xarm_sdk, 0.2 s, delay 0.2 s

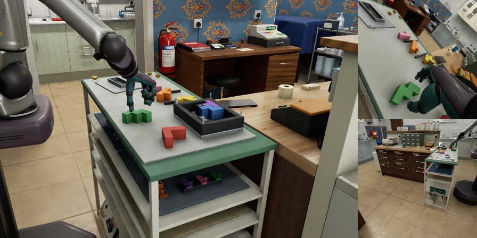R 441 -82 931, 0 0 -100, 84 55 0, 61, tips 15 9 124, 24 85 126, 6 85 125, -10 40 66, -21 39 59. Base. Camera 236 -1030 1294, 32 86 -40, 94 -34 2
arm.set_servo_cartesian([441.3, -81.8, 931.0, 180.0, 0.1, 123.3])
arm.set_gripper_position(538)
arm.move_thumb(15.2, 8.9, 124.5)
arm.move_index(23.6, 84.6, 125.5)
arm.move_middle(6.0, 84.6, 124.9)
arm.move_ring(-9.7, 39.9, 66.4)
arm.move_little(-20.8, 38.9, 59.4)
base.move(0.0, 0.0, 0.0)

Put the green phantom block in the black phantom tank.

arm.set_servo_cartesian([443.1, -80.9, 908.4, 180.0, 0.1, 123.3])
arm.set_gripper_position(539)
arm.move_thumb(14.9, 8.7, 124.5)
arm.move_index(23.4, 84.3, 125.5)
arm.move_middle(6.0, 84.8, 124.9)
arm.move_ring(-9.8, 40.0, 65.8)
arm.move_little(-20.9, 38.8, 59.0)
base.move(0.0, 0.1, 0.0)
